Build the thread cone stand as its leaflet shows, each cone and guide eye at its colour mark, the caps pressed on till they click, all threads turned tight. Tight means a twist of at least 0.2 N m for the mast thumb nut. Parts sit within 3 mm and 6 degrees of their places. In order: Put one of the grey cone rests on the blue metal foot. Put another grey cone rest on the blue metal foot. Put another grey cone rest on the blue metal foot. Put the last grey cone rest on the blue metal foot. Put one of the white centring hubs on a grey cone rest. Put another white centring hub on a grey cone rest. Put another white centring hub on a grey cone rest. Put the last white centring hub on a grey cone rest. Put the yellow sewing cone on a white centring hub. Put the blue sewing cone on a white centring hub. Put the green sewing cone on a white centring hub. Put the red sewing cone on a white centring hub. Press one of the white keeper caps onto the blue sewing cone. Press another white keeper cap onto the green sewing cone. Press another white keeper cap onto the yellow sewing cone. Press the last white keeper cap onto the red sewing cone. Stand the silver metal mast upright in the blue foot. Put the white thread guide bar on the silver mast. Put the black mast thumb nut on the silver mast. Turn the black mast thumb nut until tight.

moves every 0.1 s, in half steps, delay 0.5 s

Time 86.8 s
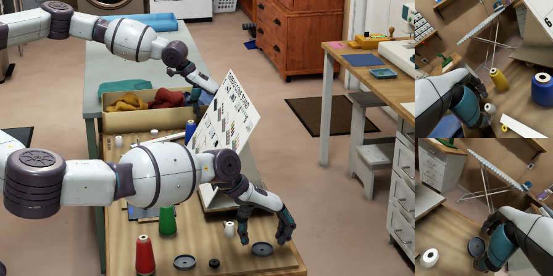C523 R531721605500600499599501511070t521513653i533603655m509603654e411645539 L494718801500600500401500515039t521472653i533412655m509412654e361633824

R495516504502500496500
R494528505502500496500
R498534504
R500534503
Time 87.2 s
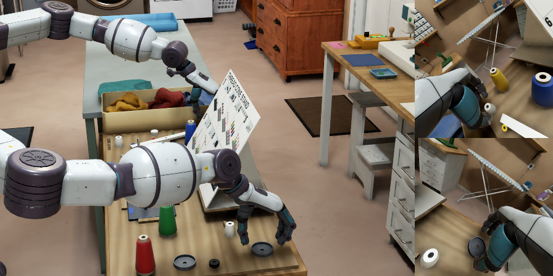C523 R532722605500600499599500511070t521513653i533603655m509603654e411645539 L495718801499600500401499515039t521472653i533412655m509412654e361633824

R500526500
R499520498
R499518498
R499514498
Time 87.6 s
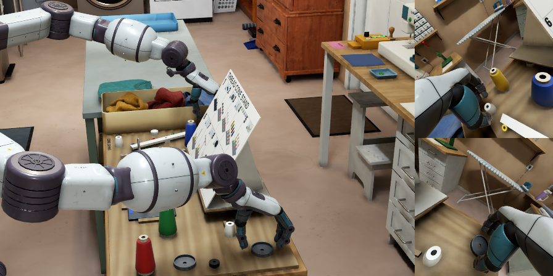C523 R531725606502600500599498511070t521513653i533603655m509603654e410647539 L494718801499600500401499515039t521472653i533412655m509412654e361633824

Rt501500500
R500512497t501504500i500497500m500497500
Rt501506500i500495500m500495500
hold
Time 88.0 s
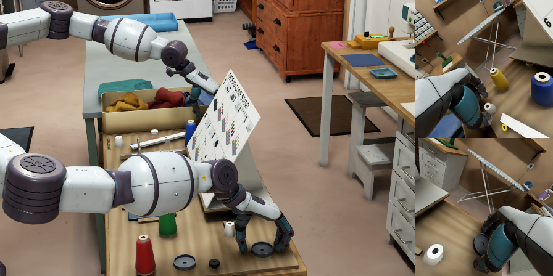C523 R531728606501600501599499511070t521513653i533603655m509603654e411649540 L494718801500600500401500515039t521472653i533412655m509412654e361632824

R502510499i500495500m500495500
Ri500495500m500495500
Ri500495500m500495500
Ri500495500m500495500
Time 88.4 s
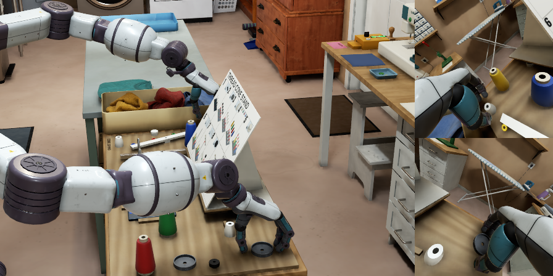C523 R531728606501600500599499511069t521513653i533602655m509602654e411649540 L494718801500600500401500515039t521472653i533412655m509412654e361633824

Rt501506500i500495500m500495500
Ri500495500m500495500
Ri500495500m500495500
R502512499t501507500i500495500m500495500
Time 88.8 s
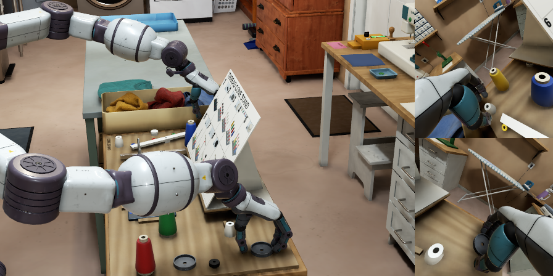C523 R531728606501600500599499511061t521514653i533595655m509596654e411649540 L494718801500600500401500515039t521472653i533412655m509412654e361633824

Ri500495500m500495500
Rt501503500i500495500m501500500
Rt501506500i500499500m500499500
R502510499t501512499i500497499m500497499
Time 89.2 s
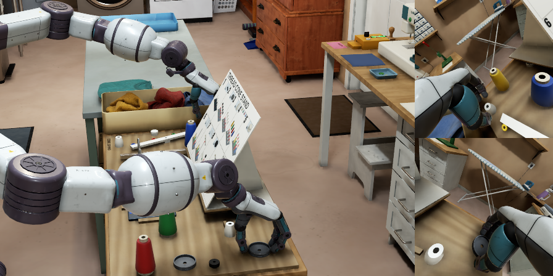C523 R531728606501600500599499511055t521514653i533589655m509590654e411649540 L494718801500600500401500515039t521472653i533412655m509412654e361633824

Rt502517498i499495498m500494498
Rm500495498
R503512498t502518499i499494499m500494499
R503510498m500495499
hold
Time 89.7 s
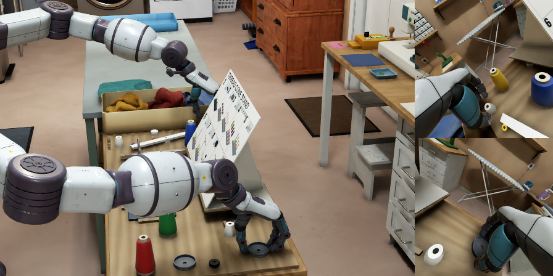C523 R531728606501600501599499511053t520513653i534586655m509587655e411649540 L494718801500600500401500515039t521472653i533412655m509412654e361633824

hold
hold
R502500499
R502494499
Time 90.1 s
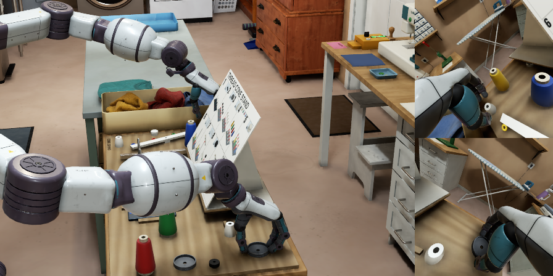C523 R530728606501600500599499511050t521514653i533585654m509585654e411649540 L494718801500600500401500515039t521472653i533412655m509412654e361633824

R500478500
R492460503
R473446514
R450446527500502500500
R431448536500504500500e481476472
R422454543e479478473
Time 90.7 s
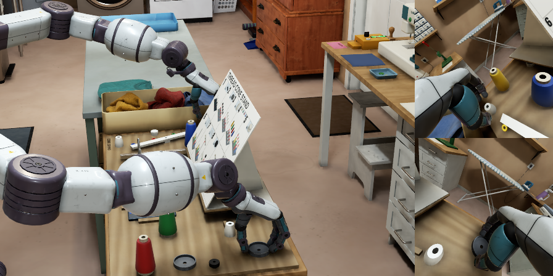C523 R531727606501600500599499511050t521516653i533586655m509586655e411649539 L495718801499600500401499515039t521472653i533412655m509412654e361633824

R419458548500504503500e483482478
R417462552e489486486
R418466554500504503500e493490491
R419466556e496490495
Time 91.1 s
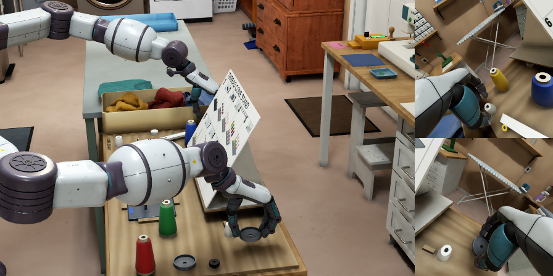C523 R523716610503600500599497510050t521516653i533586655m509586655e408646535 L494718801499600500401500515039t521472653i533412655m509412654e361633824

R419468558500502503500t500516498m500493498e503490500
R420468560500502503500
R420470563500504503500
R421472564
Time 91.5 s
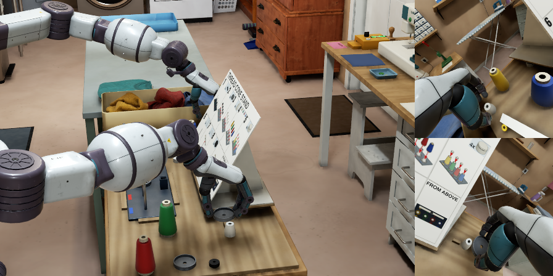C523 R506708620503600500600497508050t521516653i533586655m509586655e404642530 L494718801499600500401499515039t521472653i533412655m509412654e361633824

R422474566500502503500
R425476569500502503500e530494532
R425478573498504504500e538492539
R427478575e543494548
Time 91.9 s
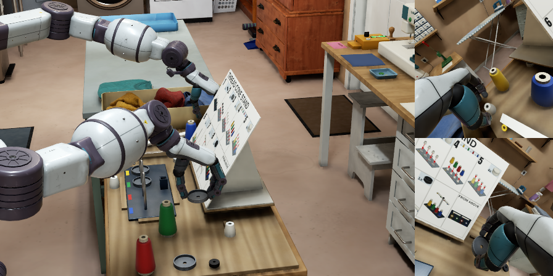C523 R489701632503600500600497505050t521516653i533586655m509586655e403640530 L494718801499600500401499515039t521472653i533412655m509412654e361633825

R428482577498504501500e545502554
R432484579e549504566
R436490583500502503500e552506576
R441496584498502504500e552508583
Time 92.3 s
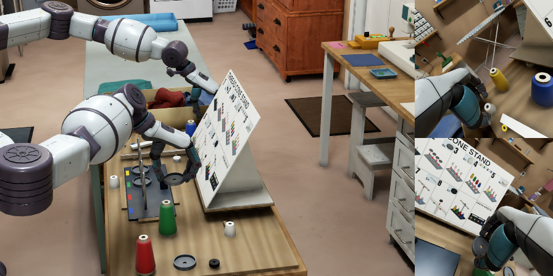C523 R473695646503600501600497503050t521516653i533586655m509586655e407640534 L495718801499600500401499515039t521472653i533412655m509412654e361633825

R453508573e543514575
R467518556498502501500e532516561
R483524531
R494522512
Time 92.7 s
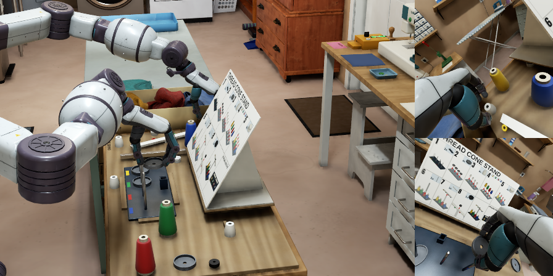C523 R459691663503600500600497500050t521516653i533586655m509586655e417640545 L494718801499600500401499515039t521472653i533412655m509412654e361633824

R498516504
hold
hold
hold
